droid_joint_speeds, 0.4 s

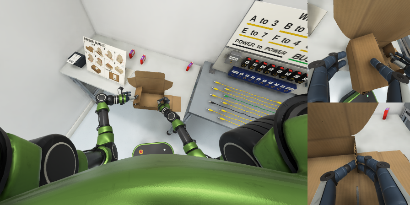R joints -15 -18 91 62 -17 42, 513 -128 821, 84 -18 -51, -21 -98 1, 0, tips 0 -12 143, 12 2 144, -12 2 147. L joints 12 0 86 75 -94 37, 539 120 886, 55 -56 -62, -47 -82 33, 57, tips 0 37 145, 12 -38 146, -12 -38 147. Torso joints 695. Base. Camera 90 -3 1679, 42 -4 -91, -8 -100 0

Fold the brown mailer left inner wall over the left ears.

[0.00, 0.00, 0.00, -0.01, 0.00, 0.01, 1.00, 0.000, 0.000, 0.000, 0.000, 0.000, 0.000, 0.000, 0.000, 0.000, -0.25, -0.05, -0.13, -0.16, 0.70, -0.17, 0.51, 0.000, 0.003, 0.002, 0.000, 0.000, 0.000, 0.000, 0.000, 0.000, 0.000, 0.000, 0.000, 0.000]
